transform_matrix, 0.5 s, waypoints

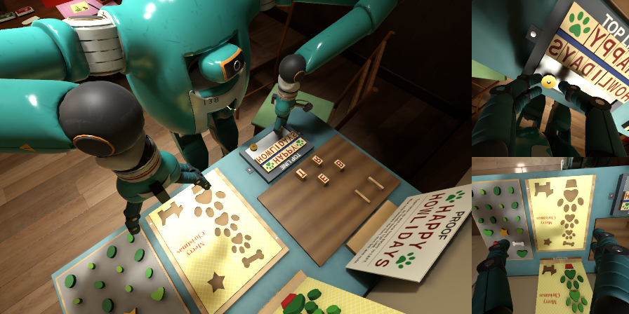R 372 -289 265, 0 0 -100, 0 100 0, 126, tips 0 -75 146, 12 74 147, -12 74 147. L 260 148 48, -1 -1 -100, 48 -87 0, 25, tips 0 21 146, 12 -21 146, -12 -21 147. Base. Camera 572 -279 664, -43 31 -85, 63 78 -3
right matrix: -1.000 0.002 0.001 0.372 0.002 1.000 0.001 -0.289 -0.001 0.001 -1.000 0.265; gripper: 0.126; thumb: 0.000 -0.075 0.146; index: 0.012 0.074 0.147; middle: -0.012 0.074 0.147
left matrix: 0.875 0.484 -0.009 0.260 0.484 -0.875 -0.009 0.148 -0.012 0.003 -1.000 0.048; gripper: 0.025; thumb: 0.000 0.021 0.146; index: 0.012 -0.021 0.146; middle: -0.012 -0.021 0.147
base: 0.000 0.000 0.000

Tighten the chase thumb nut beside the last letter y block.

right matrix: -1.000 0.002 0.000 0.371 0.002 1.000 0.001 -0.289 0.000 0.001 -1.000 0.265
left matrix: -0.040 0.999 -0.004 0.260 0.999 0.040 -0.009 0.149 -0.009 -0.004 -1.000 0.043; index: 0.012 -0.020 0.146
